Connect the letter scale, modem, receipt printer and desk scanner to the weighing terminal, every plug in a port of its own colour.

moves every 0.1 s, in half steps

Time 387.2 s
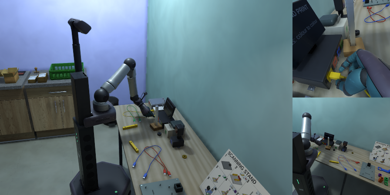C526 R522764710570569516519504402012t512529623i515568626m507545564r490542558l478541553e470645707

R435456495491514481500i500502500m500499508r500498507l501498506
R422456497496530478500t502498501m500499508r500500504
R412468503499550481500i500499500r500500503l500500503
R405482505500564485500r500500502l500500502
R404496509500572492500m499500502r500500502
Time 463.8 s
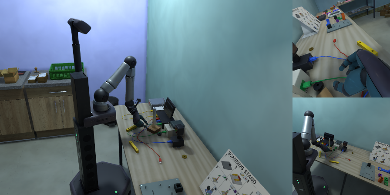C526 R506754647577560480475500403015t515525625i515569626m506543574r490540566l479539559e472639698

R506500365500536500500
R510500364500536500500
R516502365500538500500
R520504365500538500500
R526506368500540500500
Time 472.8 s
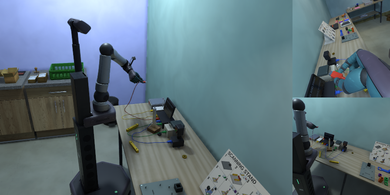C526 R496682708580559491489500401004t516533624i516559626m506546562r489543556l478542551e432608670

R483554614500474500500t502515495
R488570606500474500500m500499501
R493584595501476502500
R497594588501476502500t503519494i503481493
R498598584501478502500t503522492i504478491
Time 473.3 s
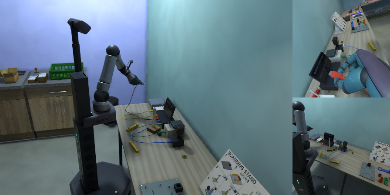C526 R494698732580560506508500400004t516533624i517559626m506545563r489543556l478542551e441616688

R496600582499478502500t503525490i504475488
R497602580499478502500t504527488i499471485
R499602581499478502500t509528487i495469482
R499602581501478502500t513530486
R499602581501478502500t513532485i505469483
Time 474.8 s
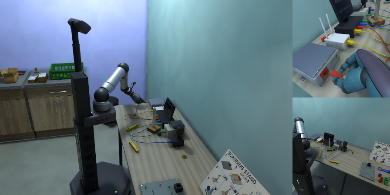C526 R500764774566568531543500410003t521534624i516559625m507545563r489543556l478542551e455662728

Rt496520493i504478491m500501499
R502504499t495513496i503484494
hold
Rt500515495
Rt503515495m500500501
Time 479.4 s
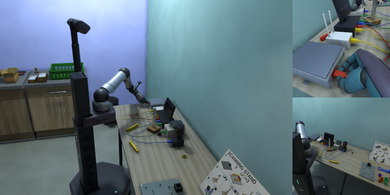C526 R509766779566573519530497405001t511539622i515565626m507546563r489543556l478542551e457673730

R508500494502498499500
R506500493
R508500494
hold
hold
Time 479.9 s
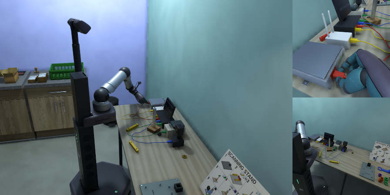C526 R509766778566573519531498405002t513537622i515563626m507546563r489543556l478542551e458672730

hold
R504498499t503516494i504479493
R500498500t500502500i500498500
R496496499t500498500i500502500
R493492496t500496500i499504500
R478478490504500495500t501493500i500505499m500500502r500499502l500499501
R459462485509500490500t502492501m500499503r500498504l500498504
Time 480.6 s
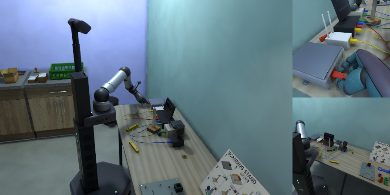C526 R508765778566572520531498405009t513532623i515567626m507546563r490543556l478542551e457670730

R441448480510500486500t502494501i500501499m500498507r501497505l501497504
R432438475509500484500m500500506r500499506l501499505
R422430473507500483500m500500504r500500504
R419426472507500483500i500499500m500500502r500500504l501500503
R426434474504500485500m500500502r500500502l500500502
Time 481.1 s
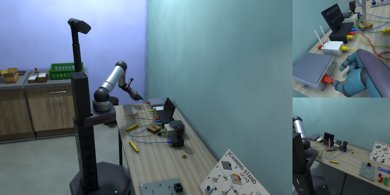C526 R493752773574562525531500405015t515526624i515568625m507544570r490541564l479539557e449657728

R442448478504500486500r500500502l500500502
R466468487m500500502r500500502
hold
Rm499500502
hold
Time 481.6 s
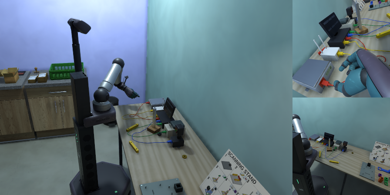C526 R486745771578558526532500405014t515526624i515568625m506544573r490541566l478539559e445651727

Rm500500502
hold
hold
hold
hold
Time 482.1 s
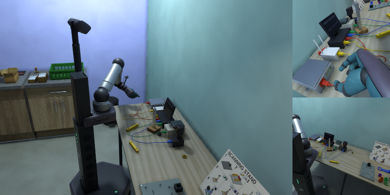C526 R486745771578558526531500405014t515526624i515568625m507544575r490541566l478539559e445651727

hold
hold
hold
hold
hold
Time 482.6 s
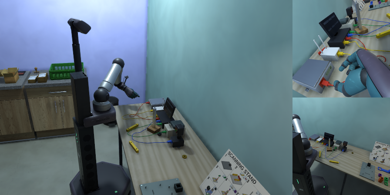C526 R486745771578558526531500405014t515526624i515568625m507544575r490541566l478539559e445651727

done
